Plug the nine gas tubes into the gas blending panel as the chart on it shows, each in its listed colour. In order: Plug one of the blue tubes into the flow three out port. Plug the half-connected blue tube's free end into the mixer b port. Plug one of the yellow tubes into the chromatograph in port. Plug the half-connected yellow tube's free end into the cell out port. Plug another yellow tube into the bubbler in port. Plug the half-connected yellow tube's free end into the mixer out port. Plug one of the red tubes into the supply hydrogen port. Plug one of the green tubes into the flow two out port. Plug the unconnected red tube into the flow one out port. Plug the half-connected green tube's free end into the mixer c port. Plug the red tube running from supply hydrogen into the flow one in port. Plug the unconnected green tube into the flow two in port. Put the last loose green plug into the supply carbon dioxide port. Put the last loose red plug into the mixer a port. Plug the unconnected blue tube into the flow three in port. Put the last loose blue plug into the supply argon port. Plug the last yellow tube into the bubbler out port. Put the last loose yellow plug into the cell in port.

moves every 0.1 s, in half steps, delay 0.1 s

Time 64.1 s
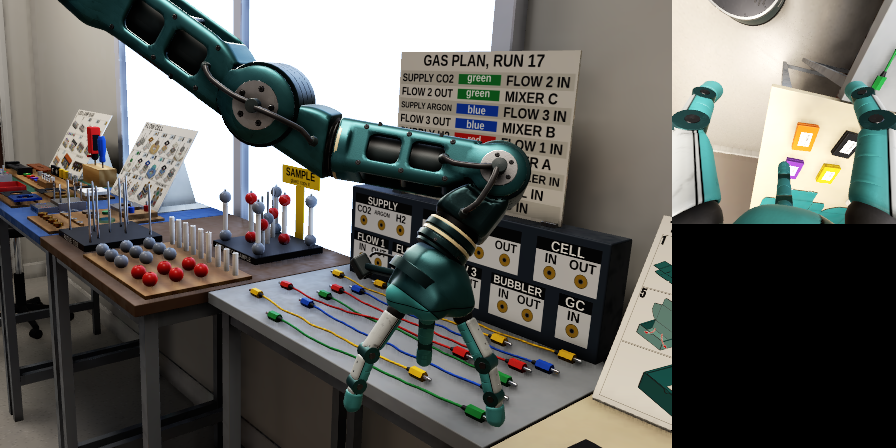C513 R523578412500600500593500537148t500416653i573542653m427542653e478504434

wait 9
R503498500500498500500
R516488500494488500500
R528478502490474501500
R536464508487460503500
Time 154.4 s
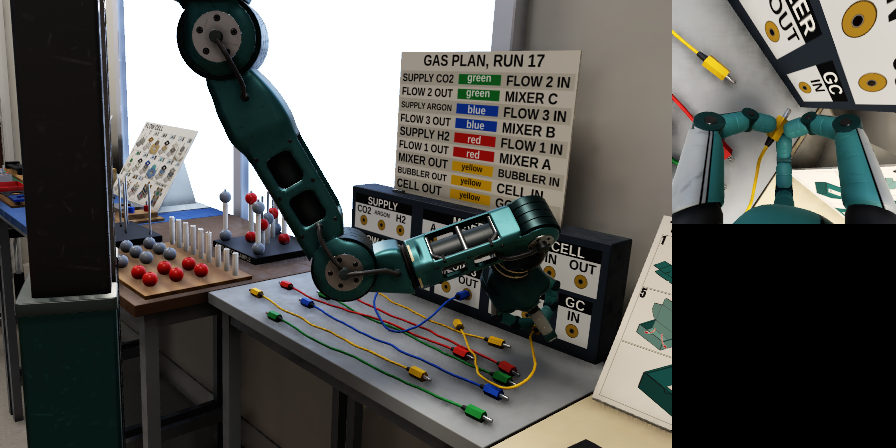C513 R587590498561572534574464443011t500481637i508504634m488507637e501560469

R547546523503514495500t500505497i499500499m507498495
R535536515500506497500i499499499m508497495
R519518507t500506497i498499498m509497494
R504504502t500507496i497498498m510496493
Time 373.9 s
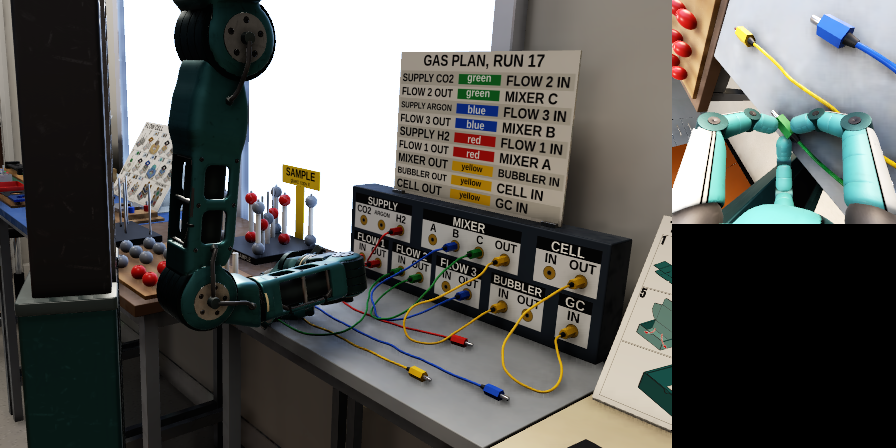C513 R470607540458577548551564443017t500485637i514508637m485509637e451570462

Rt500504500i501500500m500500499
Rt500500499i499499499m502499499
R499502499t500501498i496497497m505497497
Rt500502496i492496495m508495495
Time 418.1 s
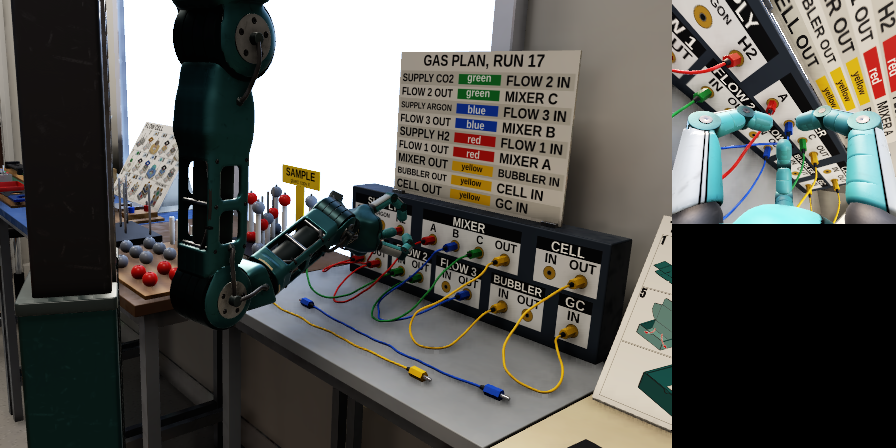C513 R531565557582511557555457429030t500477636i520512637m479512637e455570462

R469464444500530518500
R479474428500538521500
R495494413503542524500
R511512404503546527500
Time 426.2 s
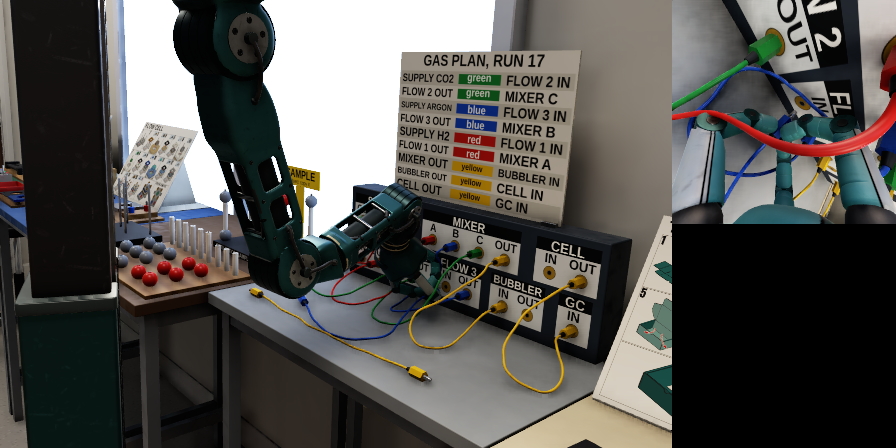C513 R551599558563570534576453456008t500483637i504503631m487507638e480566487

R500500500
hold
hold
R505500503503502500500
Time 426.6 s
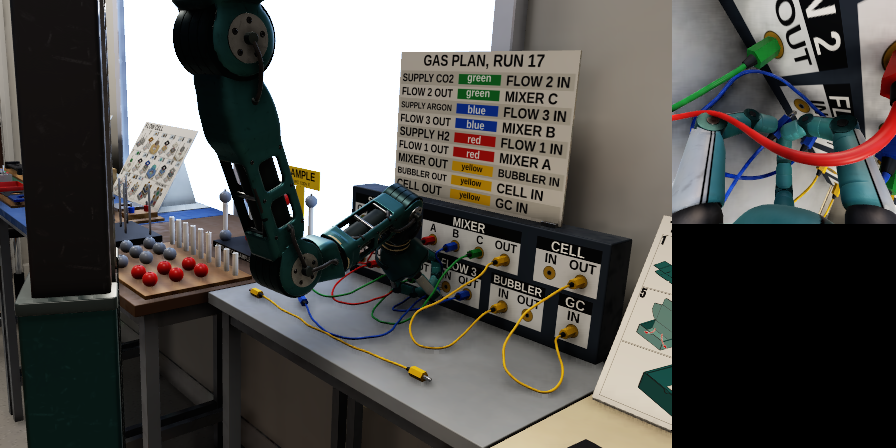C513 R551599558563570534576453456008t500483637i505503631m487508638e480566487

R511500506
R511500506500502500500
R509498508
R507498507
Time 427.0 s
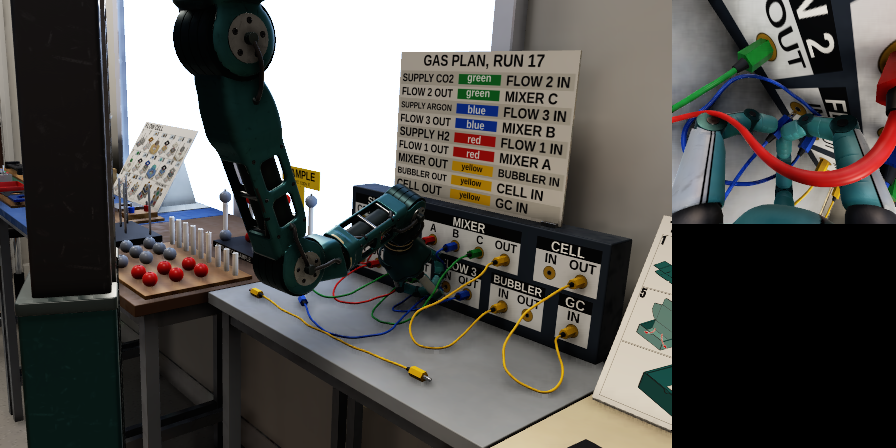C513 R553599559563569534576453454008t500483637i505503631m487508638e482565488

R508500506501500499500
R505498503508498491500
R503494503514494482500
R503492503518492478500i499500501m510494494
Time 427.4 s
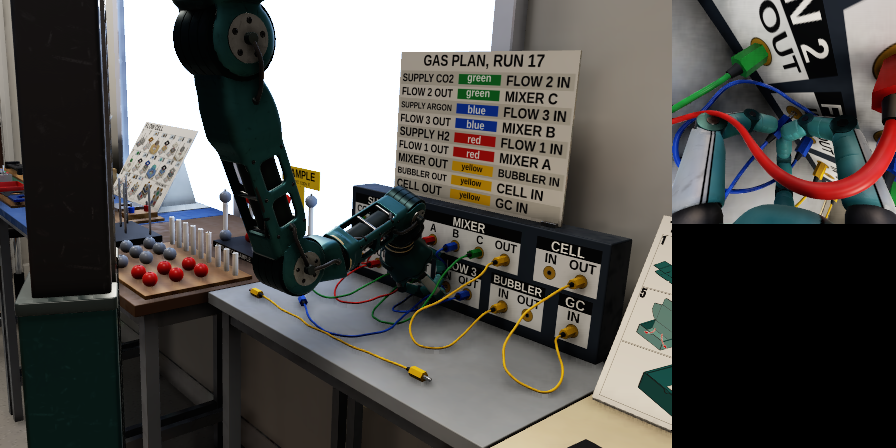C513 R553598560567563538573451453009t500483637i505503632m487508638e480566486

R503490503518492478500t500508496i498499500m511494493
R504492504511496485500t500509495i497498499m512493492
R508496506
Ri498499498
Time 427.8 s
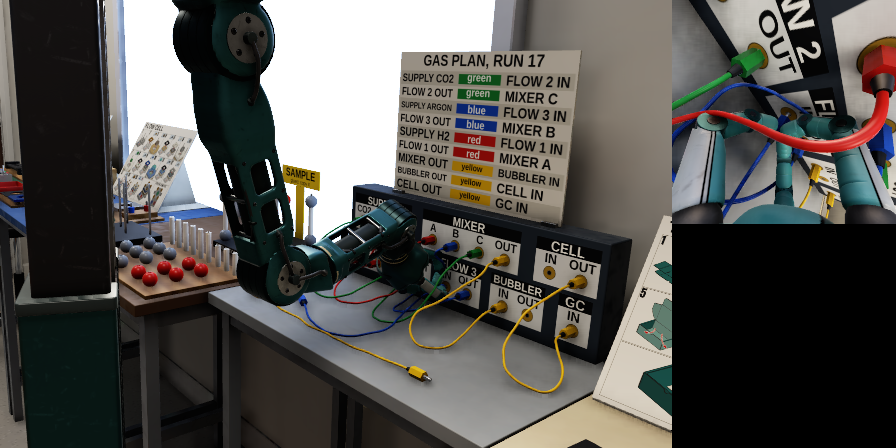C513 R554597561571553545570447452008t500483638i504502632m486508638e476568483

R509496508
R507498505501500499500
hold
hold
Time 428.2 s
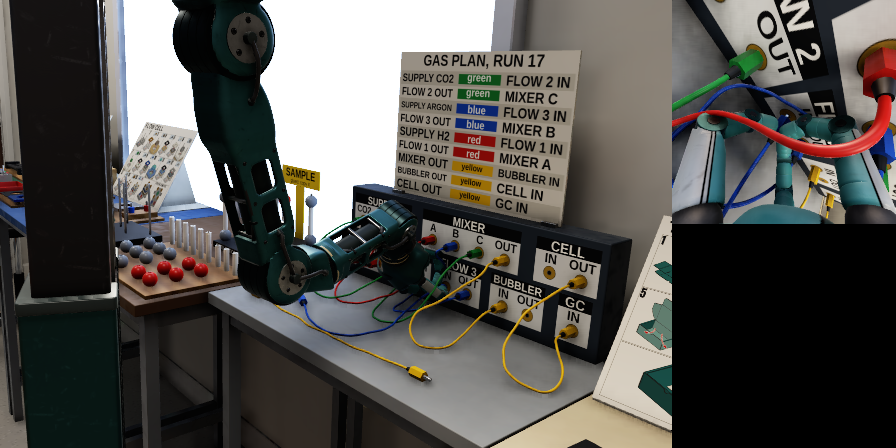C513 R554597561572553545570447452008t500483638i503502631m487508638e476568483

R504496504i499499500
R503496503t500506495i502501501m509495493
Rt500501498i509505504m502499497
R504498502503500497500t500497499i514508505m497502498
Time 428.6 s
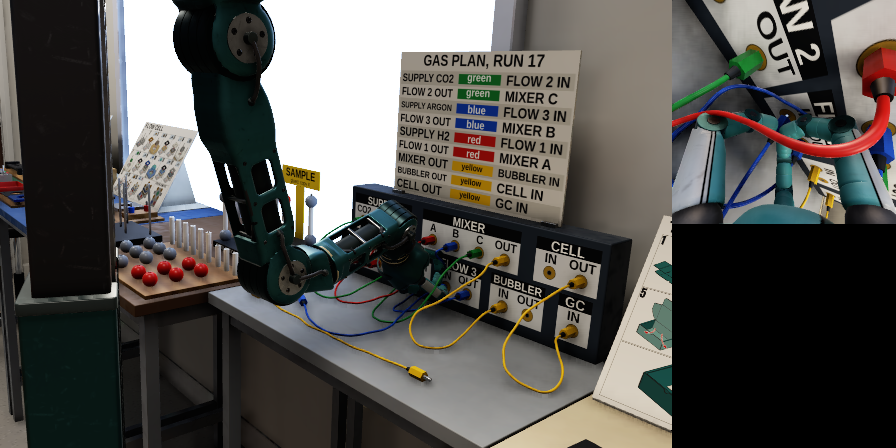C513 R554597561572553545570447452009t500483637i505503632m486508638e476568483

R501500501509498489500t500496499i514508504m496502498
R499504499515494484500i511507503m496503499
R499506499518494481500i509505503
R499508496518494478500i507504502
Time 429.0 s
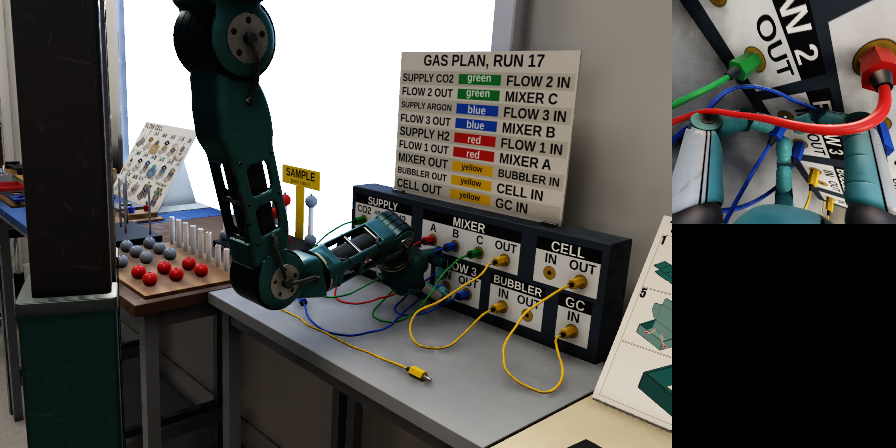C513 R554597561575540552566445448025t500479636i519511636m482510636e472569479

R497508497518494478500i504502502
R497508497518494478500
R497508497520494477500t500501500i500500501
R497508497518494478500i499499500
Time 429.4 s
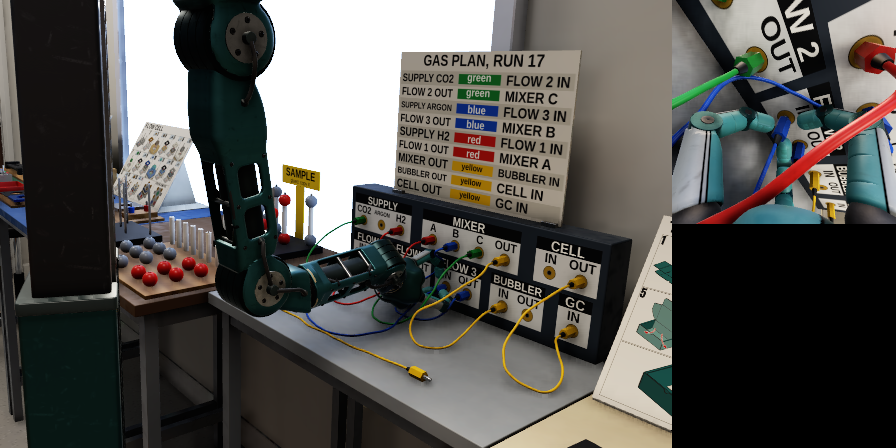C513 R554598561578520560558442443028t500479636i522513638m482510636e468570475

R499506496511496488500t500502499i497498497m501499499
Rt500503498i494496495m505497497
Rt500505497i492495494m507496496
Rt500506497i491495495m508496496
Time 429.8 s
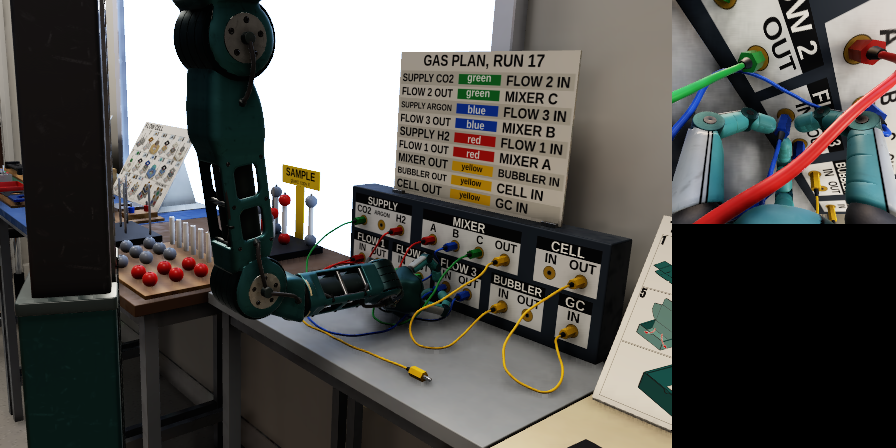C513 R554599560578513562556441442019t500482634i517510634m486508634e467570474

Rt500499502i501501503m499501503
Rt500496503i500500505m496502504
Ri500500504
Ri497498501
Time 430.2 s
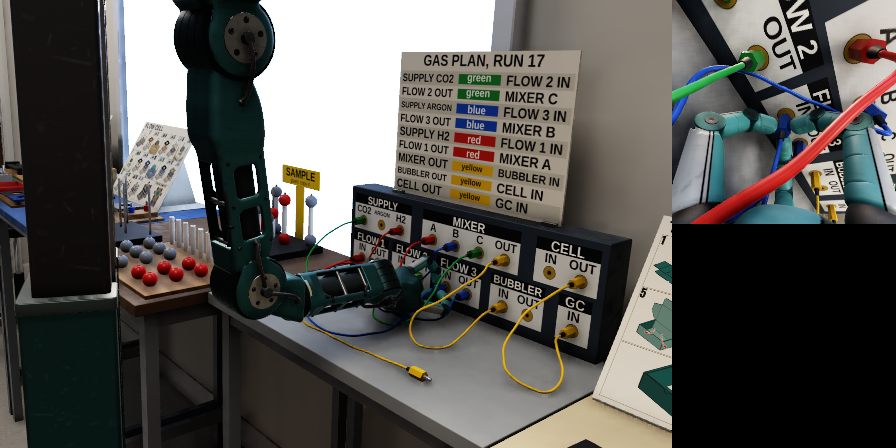C513 R554598560578513562556441442019t500481636i515508637m485509636e467570474

Ri496497500
Ri496498500
Ri496498500
Rt500502499i498499499m502499499
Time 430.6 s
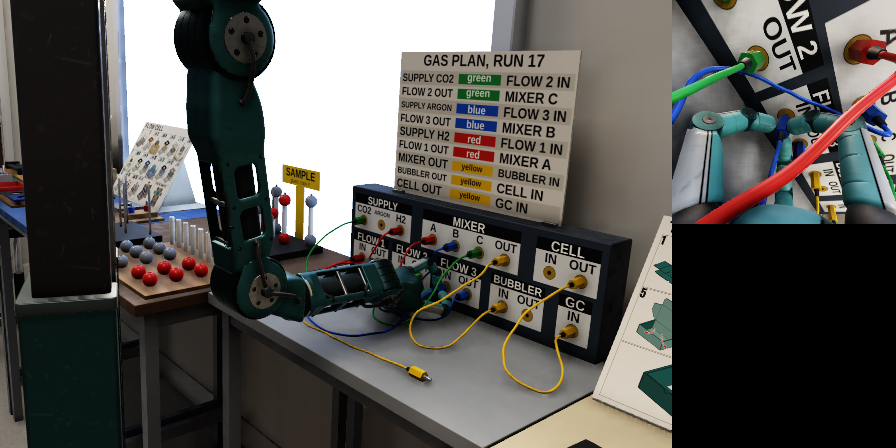C513 R554598560578513562556441442017t500480637i511506637m484509637e467570475

Rt500510494i489494491m512493492
Rt500516490i482489483m520489484
Rt500518488i478487477m522487480
hold
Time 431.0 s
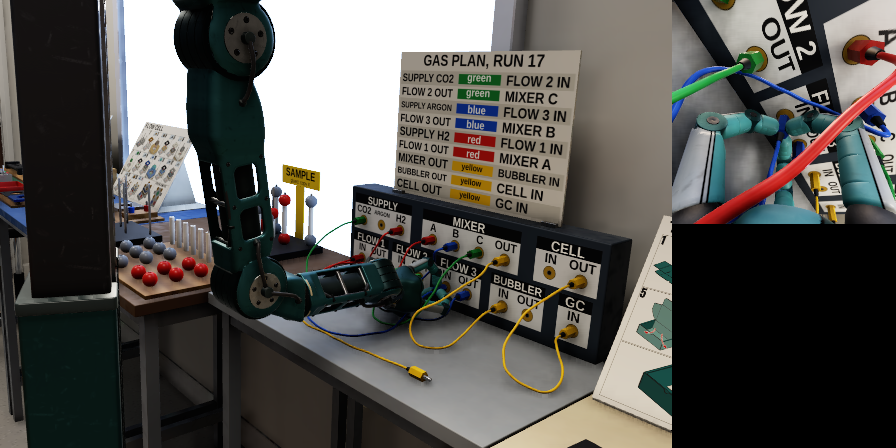C513 R554598561578512562556441441011t500485634i510506636m488507635e467570475

R501504501i477487478
R503504503
R505504506500500500500m522488481
R509504508t500517488i477487477
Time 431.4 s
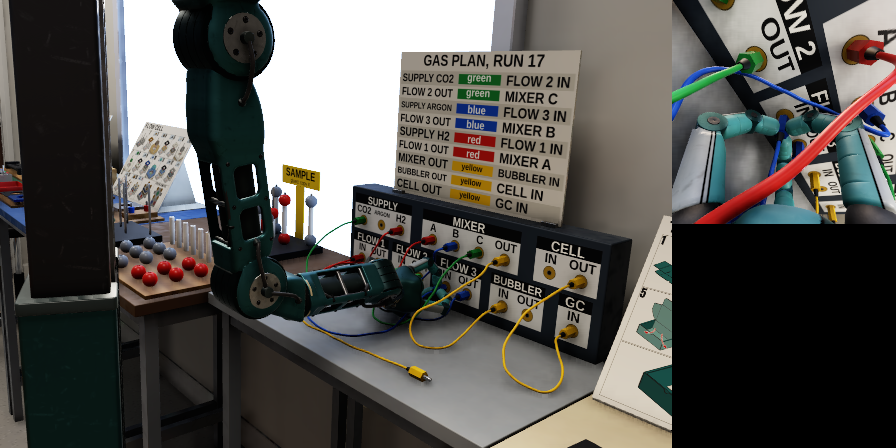C513 R554598561578512562556441441011t500485635i510506636m488507635e468570475

R512504511500500500500
R515504514501500499500
R519504515
R520504517
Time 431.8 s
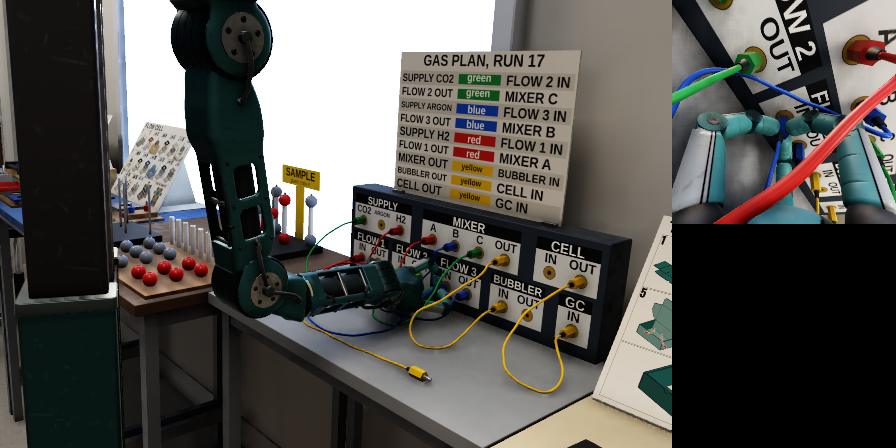C513 R554598561578511562555441440011t500485634i510506635m488507634e469570476

R520504517
Rt500516489i477487479
R512504511500498500500t500511493i484491486m515491488
R505504503t500500499i498499496m503498497
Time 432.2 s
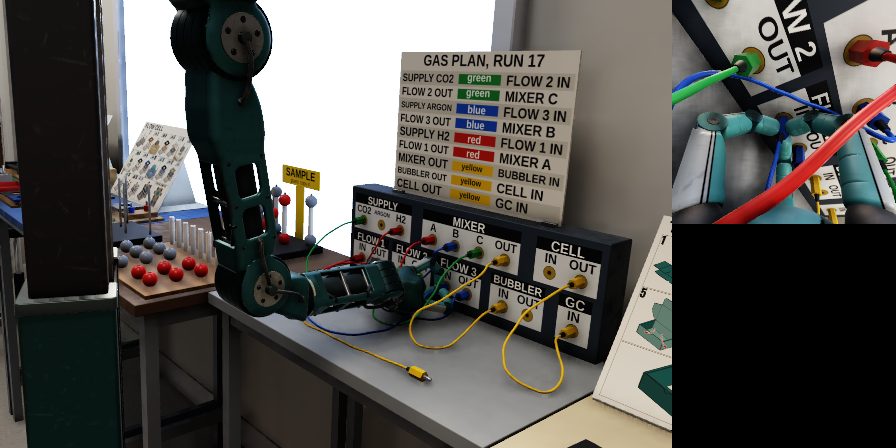C513 R555598562578510562555441440011t500485634i510506636m488507635e469570476

R503504503t500492502i509505500m493504501
R501504501t500491503i511506501m491505502
R500502500t500491503i512507502m490506503
R499500499t500497501i506503502m492504503
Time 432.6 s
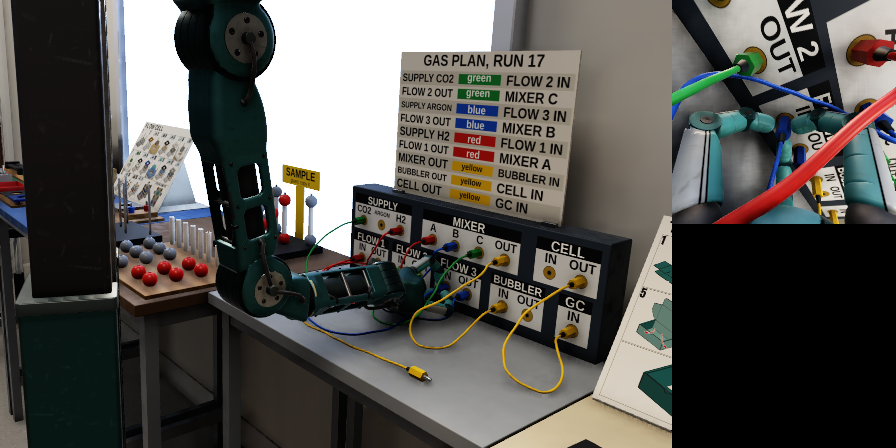C513 R555599562578511562555441441028t500477637i519511636m481511636e469570476

Ri503502501
Rm496502501
hold
Rm498501500
Rm499500500
R496500496i499500500
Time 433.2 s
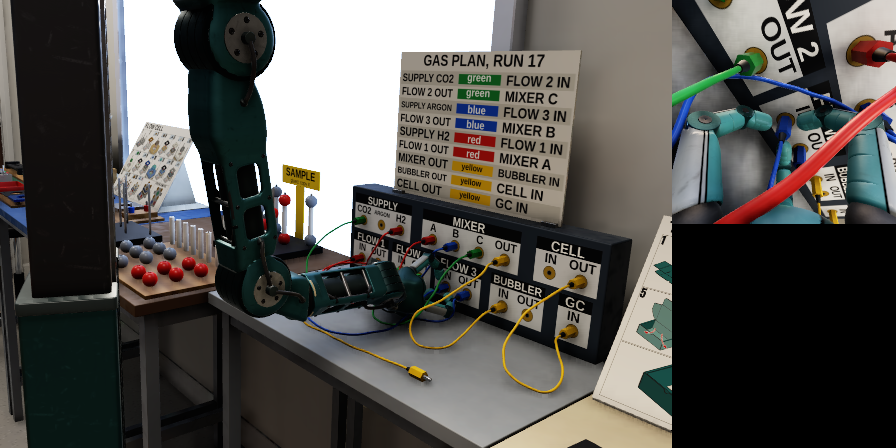C513 R555599562578511562555441441033t500476637i521512637m477513637e469570476

R488496489499498499500m501500500
R483494483499496499500
R480492480497496497500t500503498i497498498m503498498
R478492482496498496500t500505497i494497496m506497496
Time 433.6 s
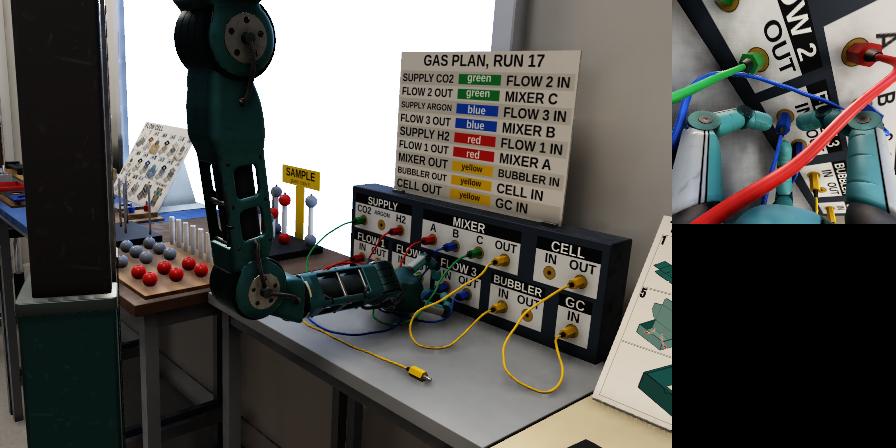C513 R552598559577511563556440443032t500476637i521512637m478513637e465570473

R480490486496500496500t500500499i499500500m501499500
R481490488493500493500t500498501i502501501
R484492488489500491500
R484494490484502488500i502501501
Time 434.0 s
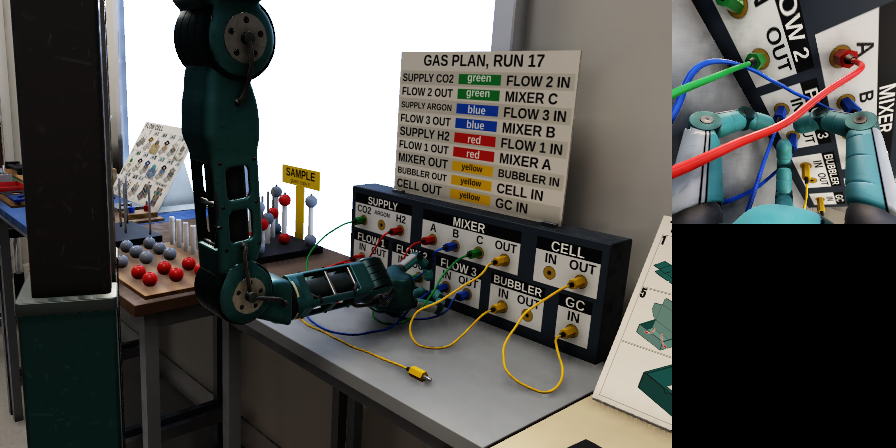C513 R548596556577510563553435446028t500477636i519511636m480511636e461570469

R483492493480504483500
R481492493477504480500
R479490492473506479500
R475488490470506476500
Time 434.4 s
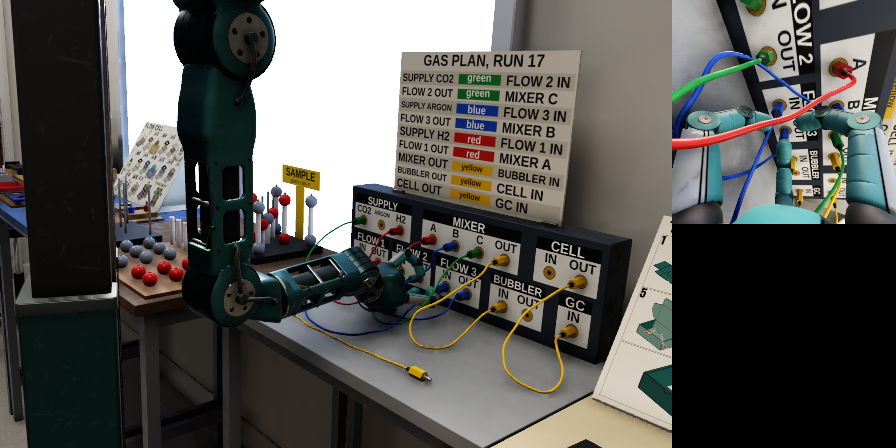C513 R544594554580510559543421457030t500477636i520512636m480512636e457570466

R470482487472506477500
R464476481474506480500
R463468477481506485500
R463466477486506491500
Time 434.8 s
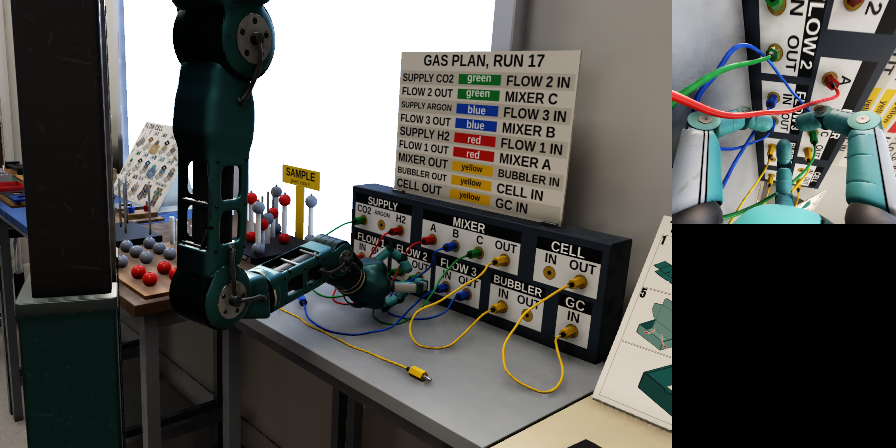C513 R537590551584509554527408473030t500477636i520512636m480512636e454570461

R463468477492504494500
R471478483
R485490492
hold
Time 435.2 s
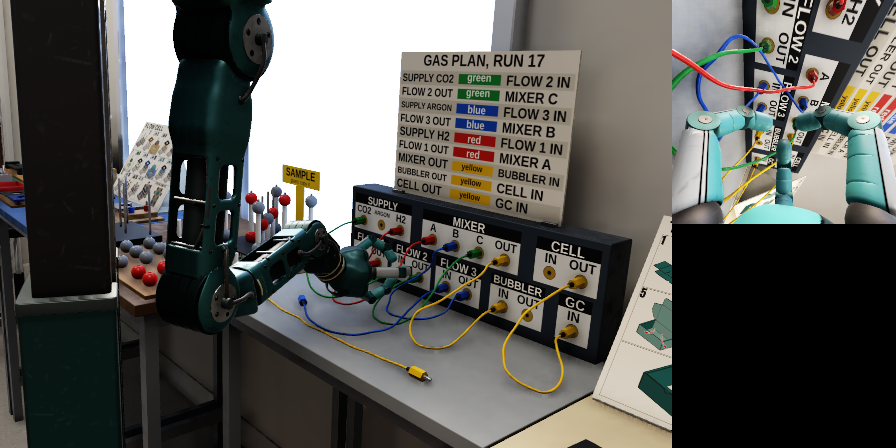C513 R530584546585509552524406477030t500477636i520512636m480512636e452569456

hold
hold
hold
R480498502496496511500t500498500i502501500m499501500
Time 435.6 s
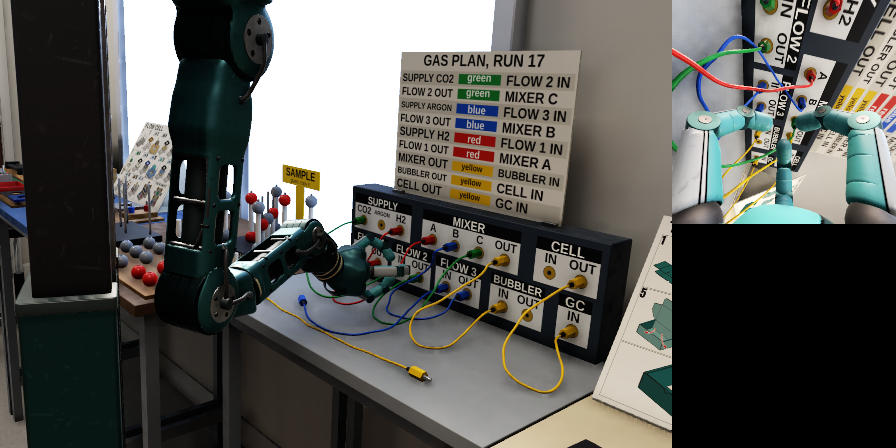C513 R530584546585509552524406477030t500477636i520512636m480512636e452569456

R457498503496492525500
R437500505493488538500
R425500505490484546500
R416502510488482550500
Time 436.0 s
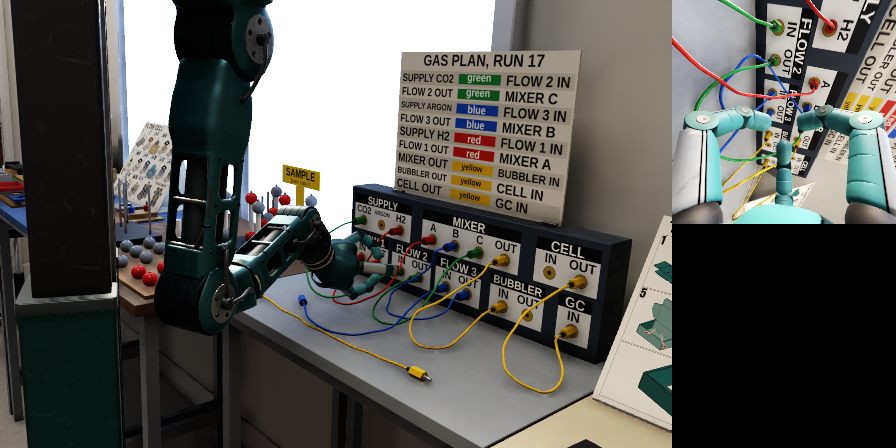C513 R520584547578528556544412483033t500475636i522513636m479512636e453569455

R414508515490480552500
R417514518488480553500
R420520518488482553500
R422526521490482552500
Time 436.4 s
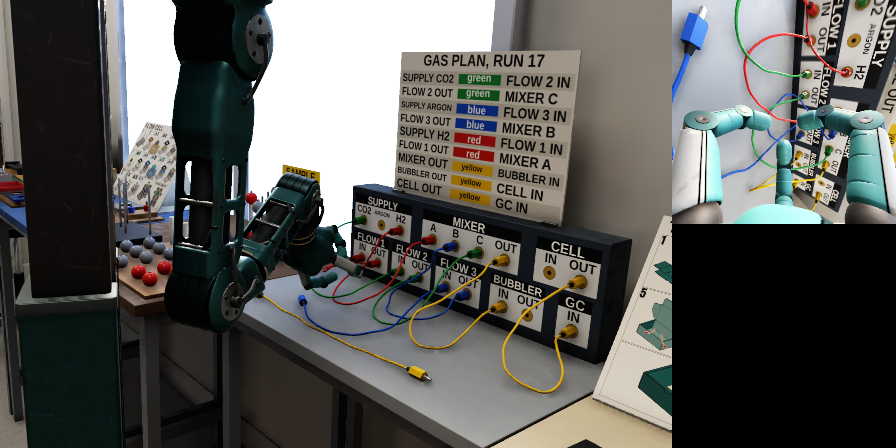C513 R500587550553558562576435498034t500475636i522513636m479512636e456570462

R429528523491482550500
R444524518492486542500
R459518515494490532500
R478510509496494520500
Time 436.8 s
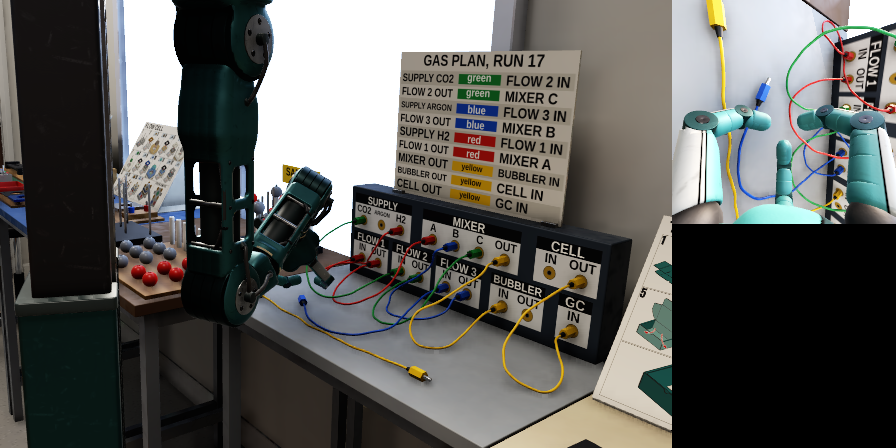C513 R486593554524575562592463510034t500475636i522513636m479512636e460570468

R493504504
hold
hold
R501512510
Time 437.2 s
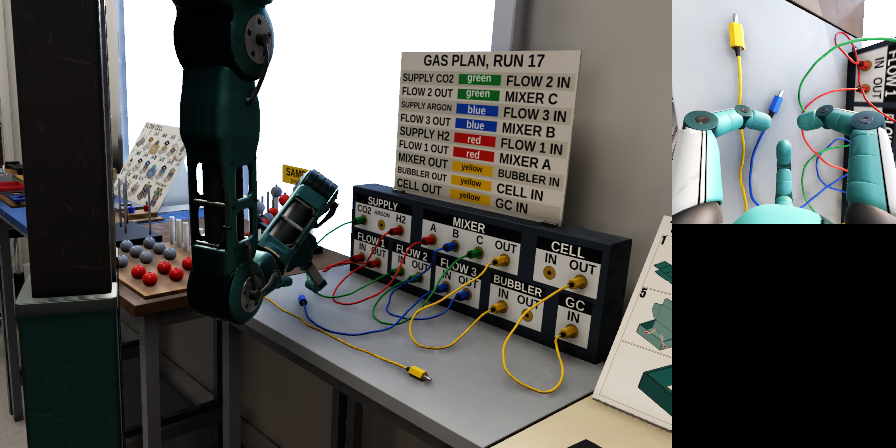C513 R484594555518577561594468512034t500475636i522513636m479512636e460570469

R504524523500502500500
R505532530500506500500
R507536532500506500500
R505536527500504500500
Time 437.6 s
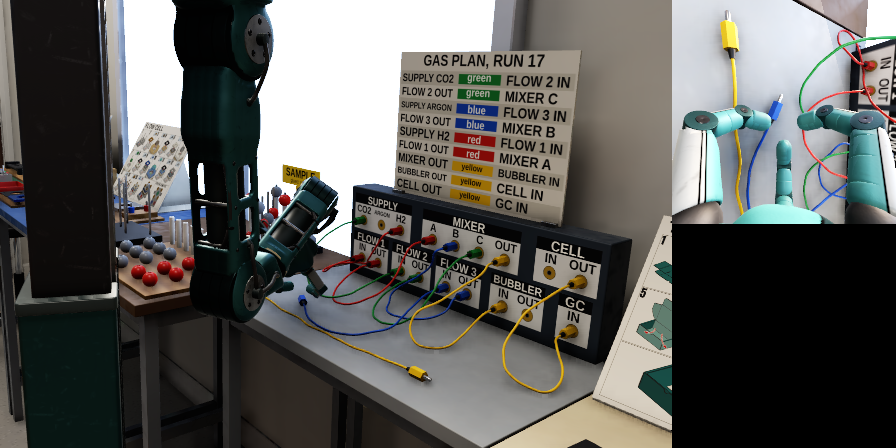C513 R485600560520577561594468510034t500475636i522513636m479512636e461570471

R506534522
R505526514
R502518509
R501508504
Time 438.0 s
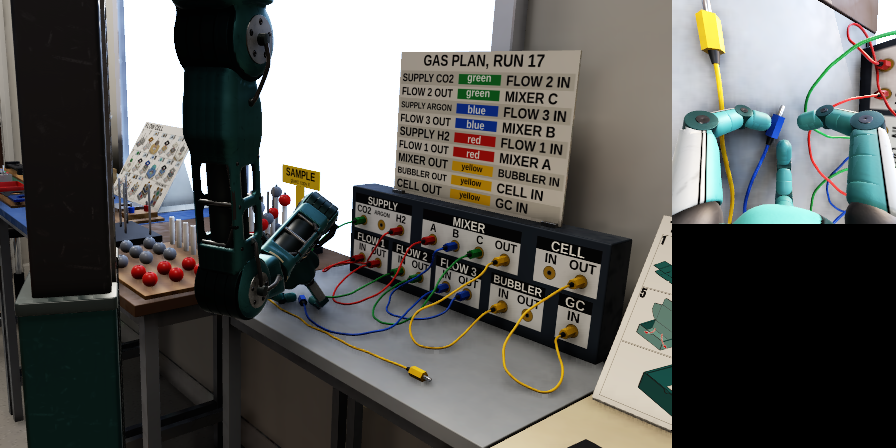C513 R486606564520577561594468508034t500475636i522513636m479512636e462570473

hold
hold
Rt500503500i498499500m502499500
Rt500506500i496498500m504498500
hold
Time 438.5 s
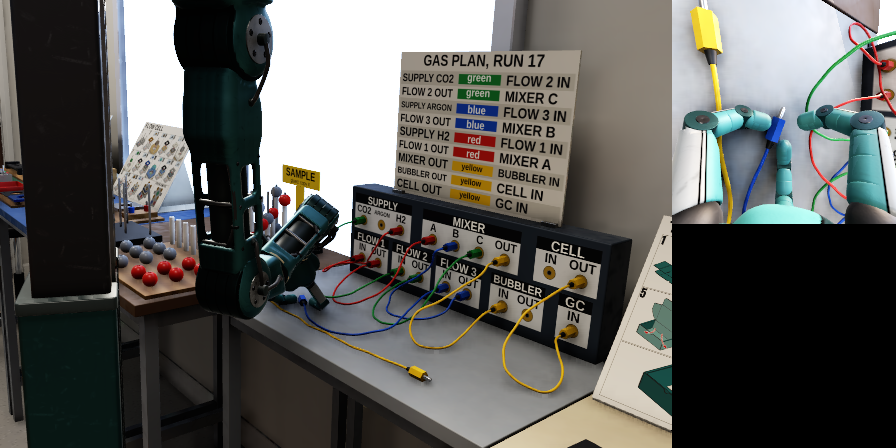C513 R486607565520577561594468508031t500476636i521512636m480512636e462570473

R500502500i496498500m504498500
Rt500503500i496498500m504498500
Ri496498500m504498500
Rt500503500i496498500m504498500
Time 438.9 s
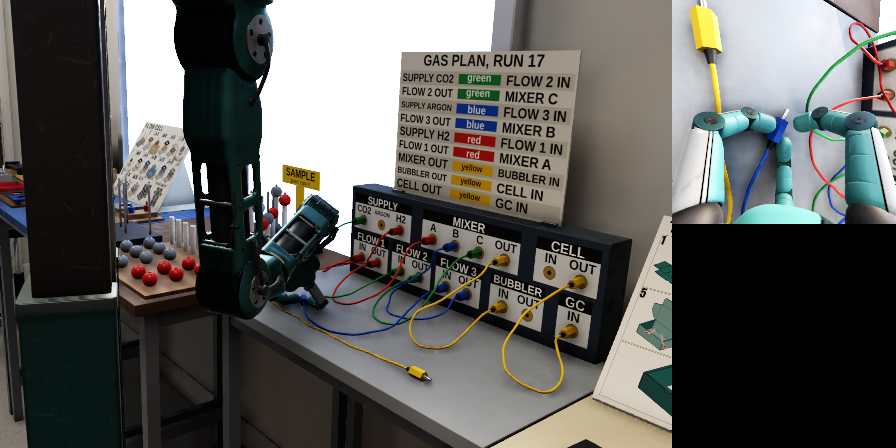C513 R486607565520577561594468509021t500481636i517510636m484509636e462570473

Rt500498500i496498500m504498500
Ri496498500m504497500
Ri496498500m505497500
Rt500501500i499500500m501499499
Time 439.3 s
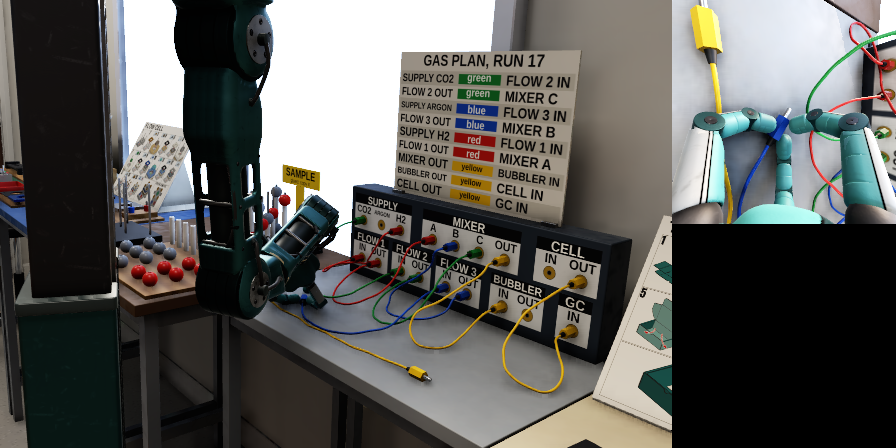C513 R486607565520577561594468508016t500480636i512507636m487507637e462570473

Rt500504499i497498498m503498497
Rt500505498i497498497m504498496
R500492500t500506498i495497497m506497496
R500484500t500506497i496498497m507496495
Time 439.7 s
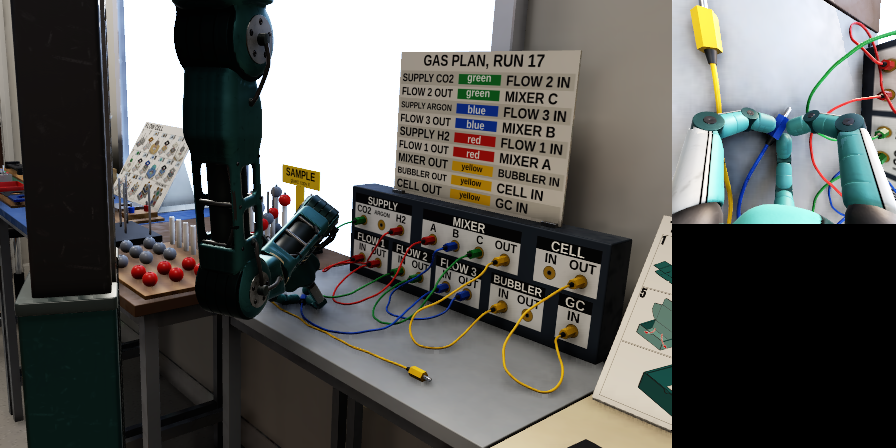C513 R486607565520577561594468509013t500481637i509505635m488507637e462570473

R501476501t500504498i499500500m505497497
R500474500m506497496
R500482500i502501502
Ri501501501
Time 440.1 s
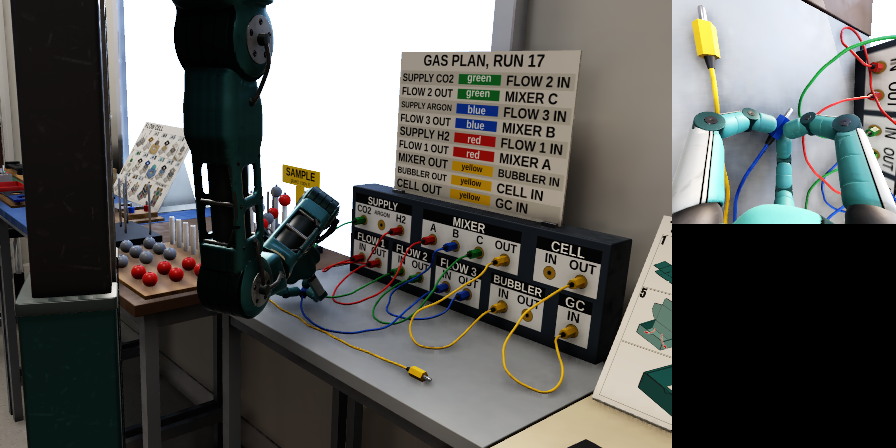C513 R486602565520577561594468508011t500482637i507504634m487507637e463570474

hold
Ri499500499m505497497
R500496500500502500500
R503476500503514500500
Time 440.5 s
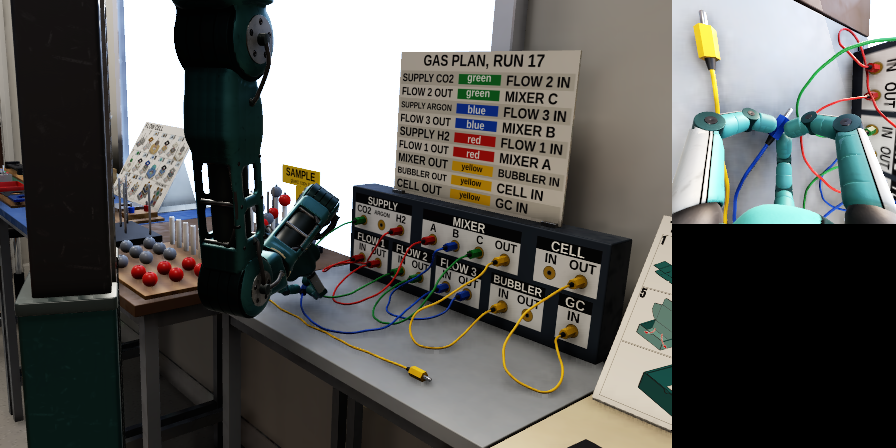C513 R486602565520577561594468508012t500482637i508505634m487507637e463570474

R505454503506526500500i501500500
R512434513507538502500
R521420524507546502500
R533420537508550503500
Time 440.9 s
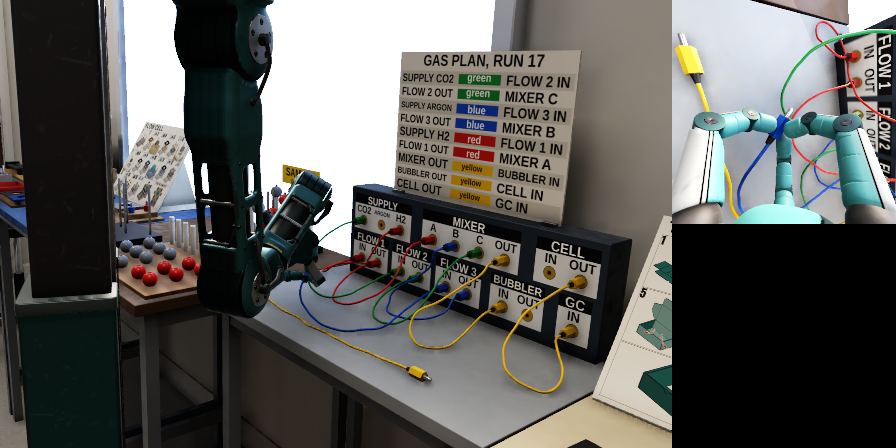C513 R488590567533575558594469486012t500482637i508505634m487507637e463570477

R542430548508548503500
R553444557507540502500
R561458560506532500500
R567472564506528500500
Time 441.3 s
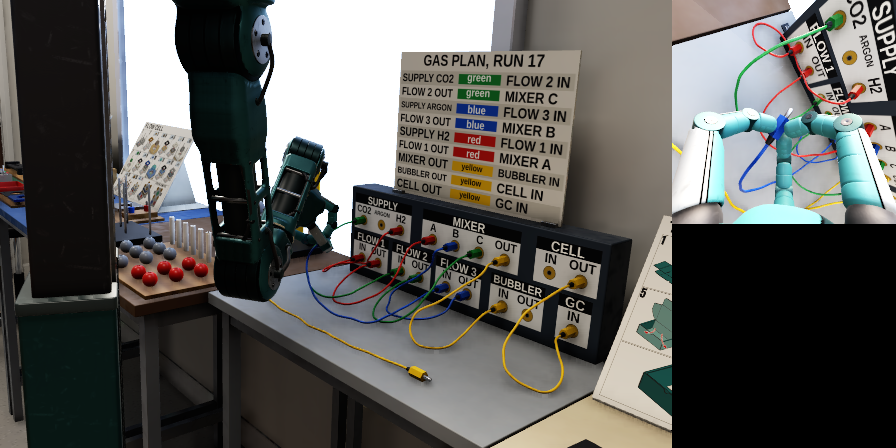C513 R499576577549573548585472455012t500482637i508505634m487507637e468567492

R568484565506526500500t500504498i499499500m507498496
R565500565506524500500t500505497i498499499m507497495
R557516562506522500500i497498498m508497494
R545518548503514500500t500506496m509496493
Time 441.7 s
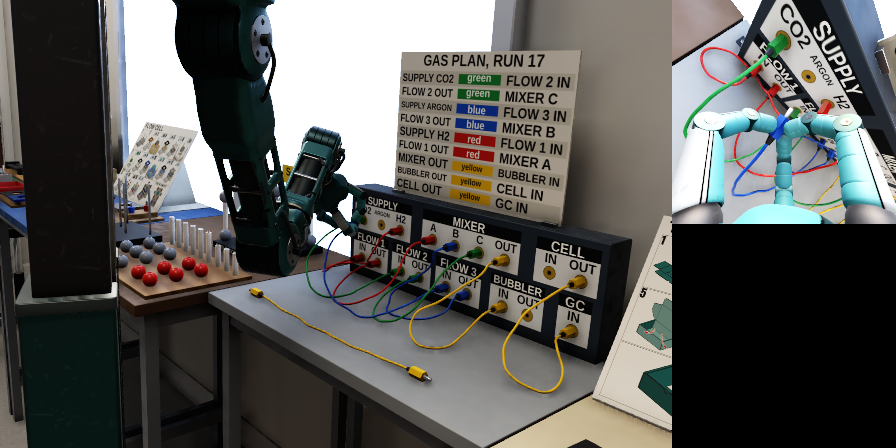C513 R514574591557572540574475438011t500482637i507504633m487507637e474561505

R533512532t500507496i497498498m510496493
R519504515i498499499m511495492
Ri500500501m509496493
Rt500506497i502502502m508497495
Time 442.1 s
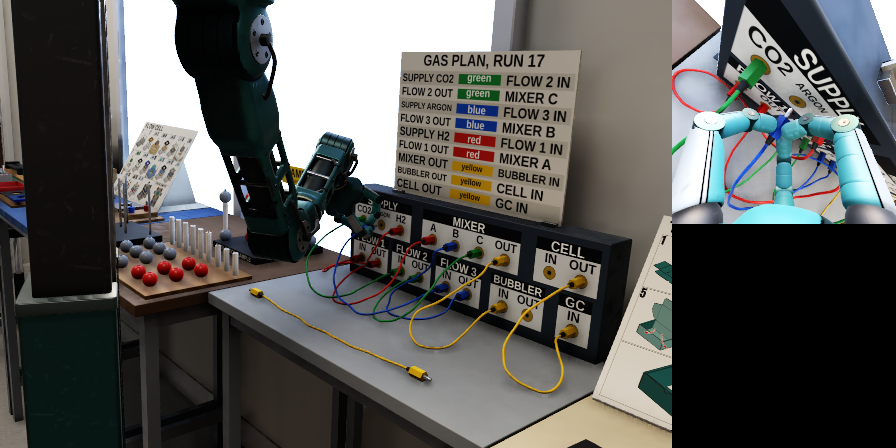C513 R520576597559571538572475435009t500482637i505503632m488507637e476559508

Rm508497494
R500502500m508497494
Ri500501501m508497494
R504500502t500504497i501501501m507497495
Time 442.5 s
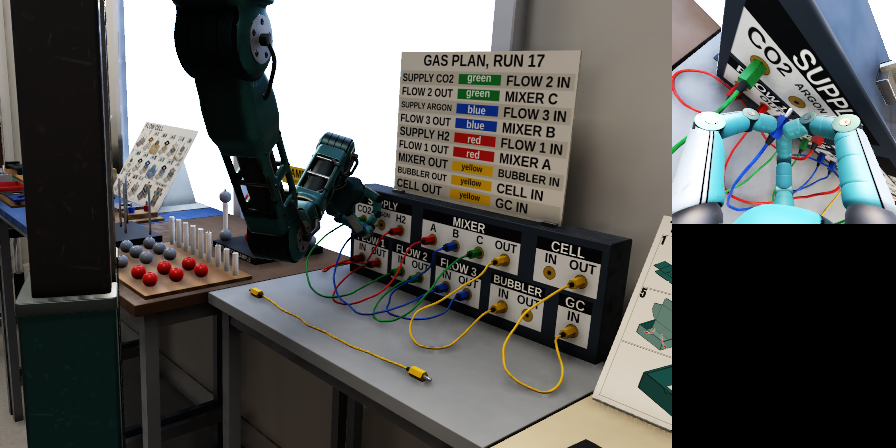C513 R520577597559571538572475435011t500482637i507504633m487507637e476559508

R510500505498504504500i501502502m506498496
R512500508i500501501m507497495
R509500508499502501500t500505497i499501500m508497495
R508500506i498500499m508497494
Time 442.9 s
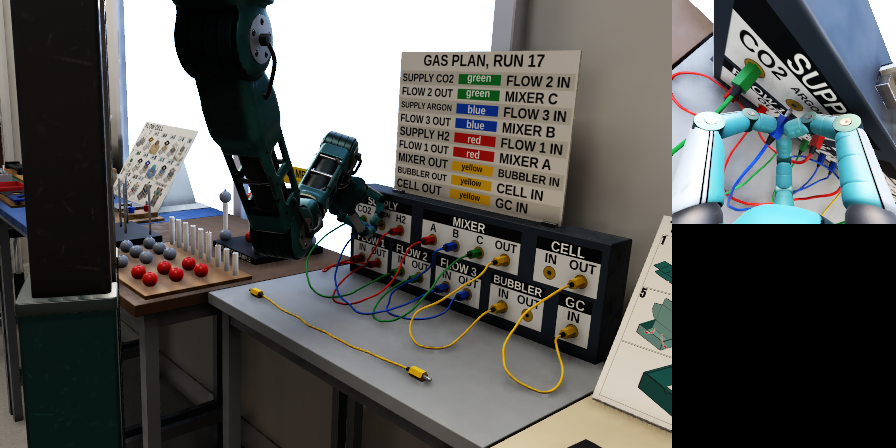C513 R522577598558573536571476434011t500482637i508505634m487507637e477558510

R507500505i498500499m508497494
R507496505506498492500t500506496i498500499m509497494
R507494505515494481500i497500499m510496493
R505494503521490473500t500507496i497500499m510496493
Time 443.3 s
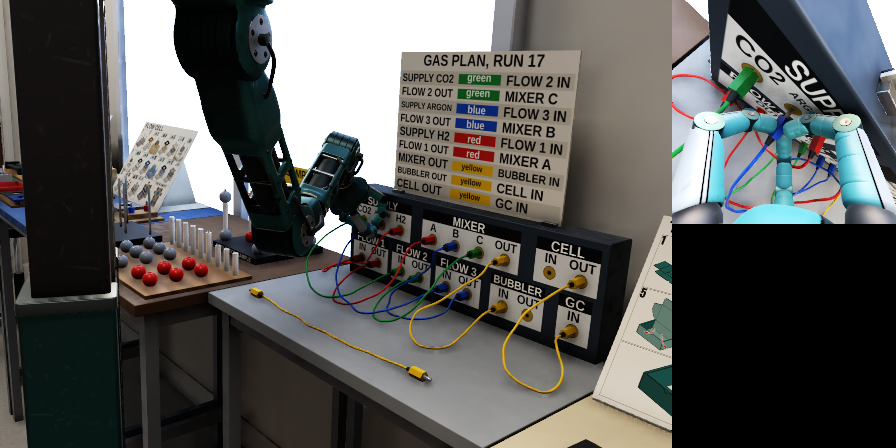C513 R523576599561569539571475434011t500482637i507504633m487507637e476559508

R503492500524490470500t500505497i499500500m507498495
R504490502521492476500t500506497m508497495
R505494503512496487500t500506496i499500499m509497494
R508496503t500507496i498499499m511496493
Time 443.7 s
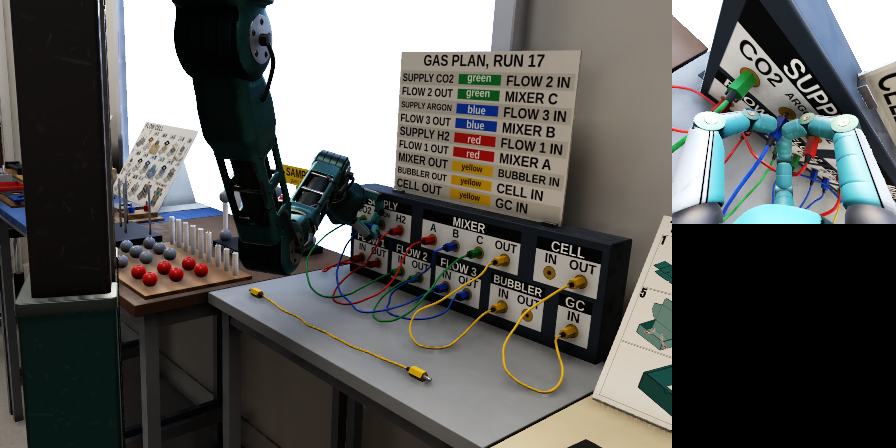C513 R523575599569551552570472435010t500482637i506503633m487507637e473563501

R510498505i498499498m511496492
R508498506m511496493
Rm511496493
Rm511496493
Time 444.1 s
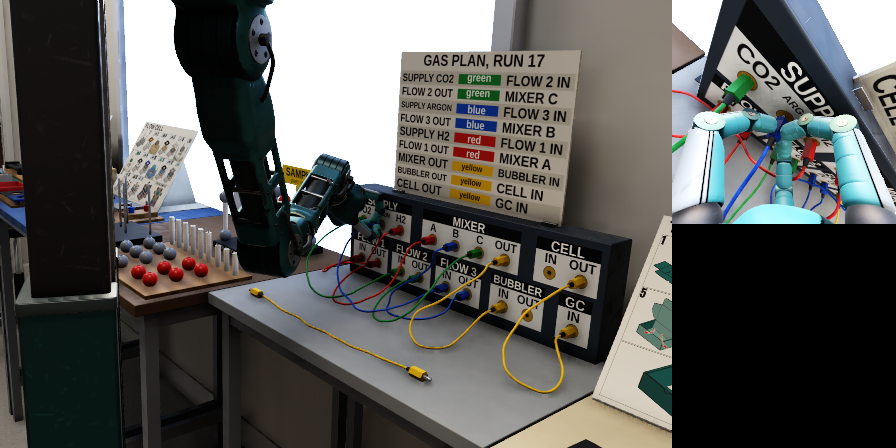C513 R524575600569550552570472435009t500482637i504502631m487507637e473563501

Rm511496493
Rm511496493
R504498502t500504498m506498497
R503498500t500499500m501500500
Ri501501500m499500500
Rt500498500i502501500m498501500
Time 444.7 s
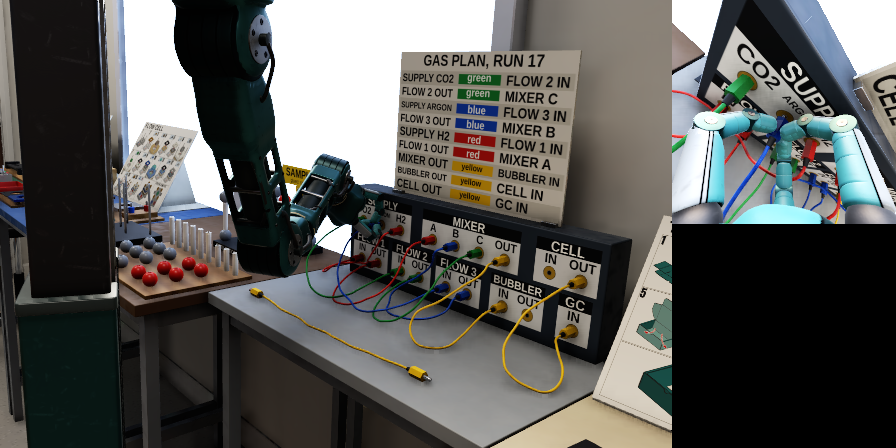C513 R524575600569550552570472434009t500481637i504502631m487508637e473563501

R500502500502498493500t500498500i503502501m498501500
R496504498504494480500t500497500i503502501m497502500
R495506497505492472500t500496500i503502501m497502500
R495506497506492468500i502501500
